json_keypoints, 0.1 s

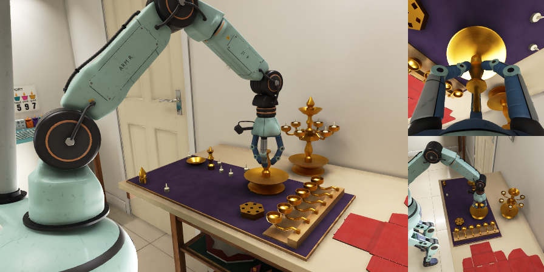R 484 -206 103, 0 0 -100, 96 27 0, 23, tips 0 -19 145, 18 9 145, -17 10 145. Base. Camera -299 -571 418, 76 60 -25, 60 -79 -6
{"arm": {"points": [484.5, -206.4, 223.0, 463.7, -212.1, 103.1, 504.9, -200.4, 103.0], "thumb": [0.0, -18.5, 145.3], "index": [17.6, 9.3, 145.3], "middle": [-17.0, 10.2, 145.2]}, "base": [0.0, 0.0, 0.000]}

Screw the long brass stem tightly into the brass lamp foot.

{"arm": {"points": [485.4, -206.2, 224.0, 471.5, -202.8, 104.1, 499.0, -209.2, 104.0], "thumb": [0.0, 7.8, 129.3], "index": [-15.4, -9.4, 120.3], "middle": [15.4, -9.7, 120.2]}, "base": [-0.2, -0.1, 0.000]}
